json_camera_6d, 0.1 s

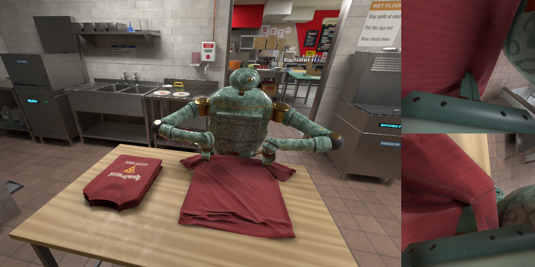R 44 165 1155, 7 64 77, 18 -77 62, 0. L 386 193 1111, 7 64 76, 18 -76 62, 0. Base. Camera 1467, 2 -90 -43
{"right": {"position": [0.044, 0.165, 1.155], "rotation": [-0.981, -0.095, 0.169, 0.181, -0.765, 0.618], "gripper": 0.000}, "left": {"position": [0.386, 0.193, 1.111], "rotation": [-0.981, -0.095, 0.171, 0.182, -0.760, 0.623], "gripper": 0.000}, "base": [0.000, 0.000, 0.000]}

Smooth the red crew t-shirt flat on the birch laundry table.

{"right": {"position": [0.044, 0.164, 1.154], "rotation": [-0.981, -0.095, 0.169, 0.181, -0.766, 0.617], "gripper": 0.000}, "left": {"position": [0.387, 0.192, 1.112], "rotation": [-0.981, -0.095, 0.171, 0.183, -0.761, 0.622], "gripper": 0.000}, "base": [0.000, 0.000, 0.000]}
